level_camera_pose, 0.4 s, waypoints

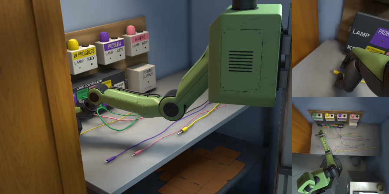R -330 626 1229, -22 94 -27, -76 1 65, 5, tips 18 32 105, 18 62 106, 7 43 73, -10 40 65. Base. Camera 1455, -2 36 93, 100 6 0
R417656557478594473424501565005t500500500i500500500m500500500r500500500 B500500500

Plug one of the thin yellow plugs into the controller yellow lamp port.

R417660557477594474425500566010t500496501i500503501m500500501r500500502
